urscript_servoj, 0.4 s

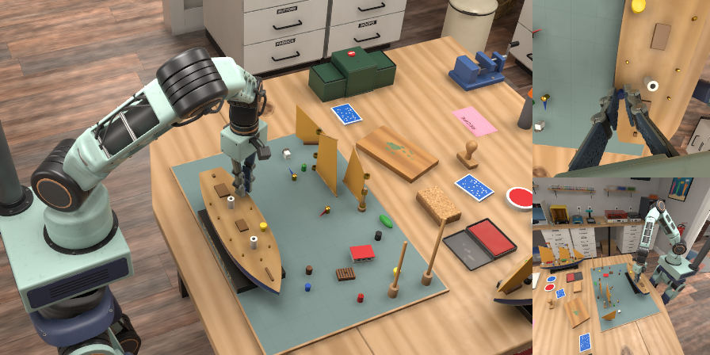R joints -134 -42 -115 123 -53 50 121, 422 45 121, 0 0 -100, -93 -36 0, 12. Torso joints 441. Base. Camera -90 -999 1254, 35 64 -69, 89 -46 3
servoj([-2.3437, -0.7404, -2.0122, 2.1506, -0.9213, 0.8700, 2.1108])
rq_move(234)
set_torso([0.441])
set_base([0.000, 0.000, 0.0000])

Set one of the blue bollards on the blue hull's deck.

servoj([-2.3564, -0.7499, -2.0312, 2.1540, -0.9399, 0.8557, 2.1230])
rq_move(255)
